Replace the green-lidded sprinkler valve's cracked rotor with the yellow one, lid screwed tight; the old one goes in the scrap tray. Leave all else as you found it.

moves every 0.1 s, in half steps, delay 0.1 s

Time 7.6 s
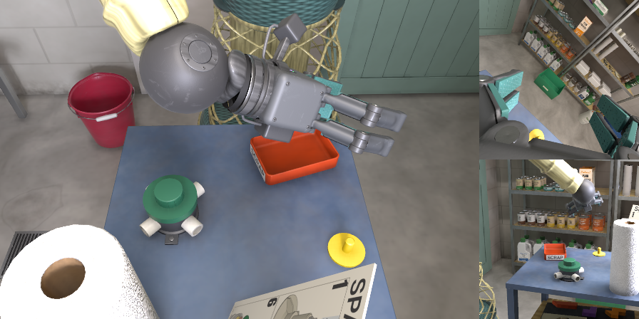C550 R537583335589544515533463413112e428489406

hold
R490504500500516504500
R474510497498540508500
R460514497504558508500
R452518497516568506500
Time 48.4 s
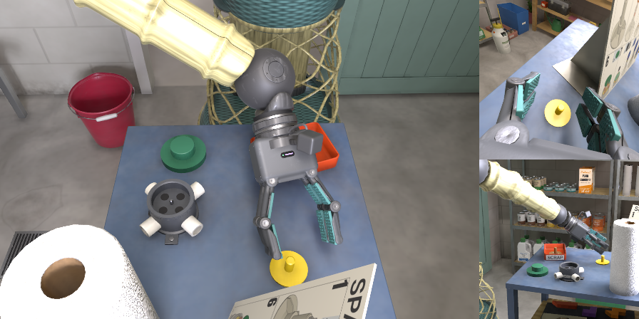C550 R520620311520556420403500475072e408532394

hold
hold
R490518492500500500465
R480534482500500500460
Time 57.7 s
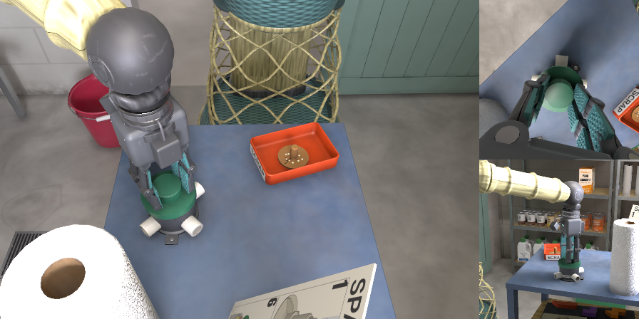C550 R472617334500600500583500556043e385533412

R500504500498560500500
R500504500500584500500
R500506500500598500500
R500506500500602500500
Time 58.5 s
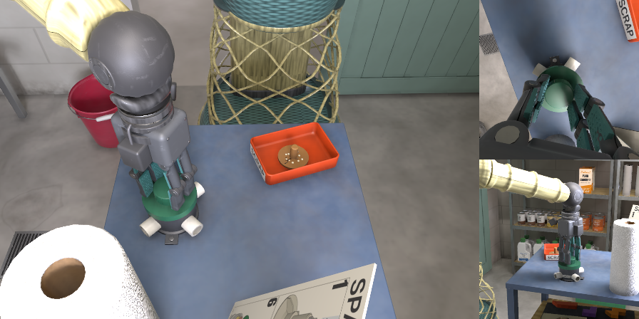C550 R472617334500600500578500438042e387527413

R502506500500602500500
R502506500502602500500
R502506500502602500500
R502506500502604500500
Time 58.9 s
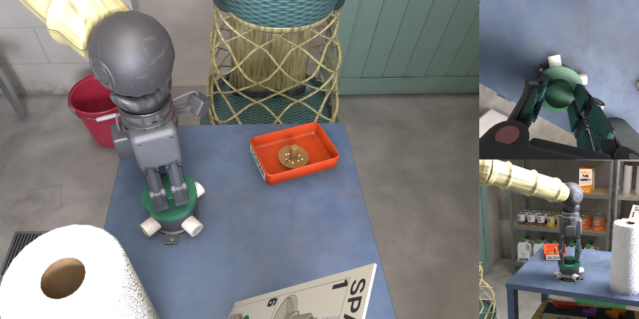C550 R472617334500600500513500401042e388523413

R502506500502604500500
R502506500502602500500
R502506500502602500500
R502506498502602500500
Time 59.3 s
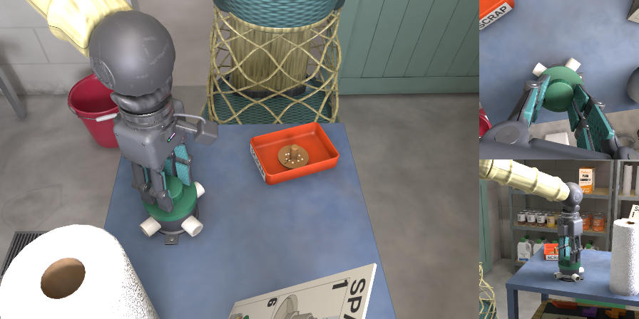C550 R472617334500600499439499421042e391517413

R502506498502602500500
R502506498502604500500
R500506498502604498500
R500506498500604498500
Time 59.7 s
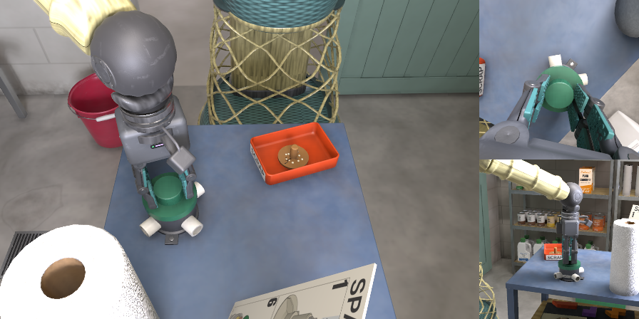C550 R472617334500600500401499486042e395511413

R500506498500606498500e518478498
R500506498500606498500
R500506498500606498500
R500506498500608500500
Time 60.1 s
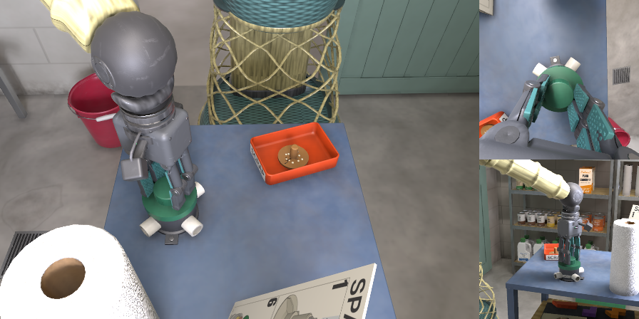C550 R472617334500600500421500561042e400505413

R500506498500608500500
R500506498500608500500
R500508500500610500500
R498508500500610500500
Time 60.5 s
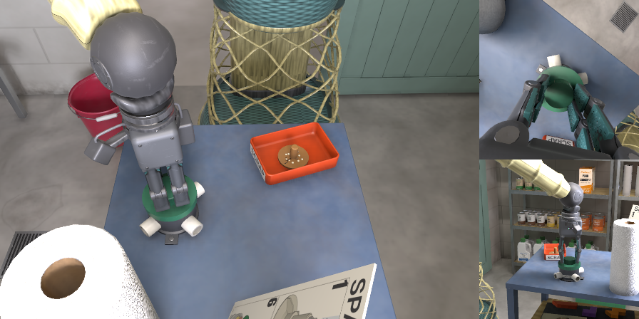C550 R472617334500600500491500600042e408496413

R498508500500596500500
R498508500500578500500
R498506500500548500500
R500506500500518500500
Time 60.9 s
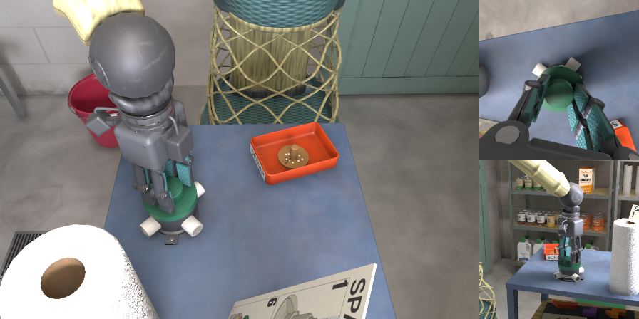C550 R472617334500600500553500585042e415490413

hold
hold
R500506500500478500515
R498506500500450500500
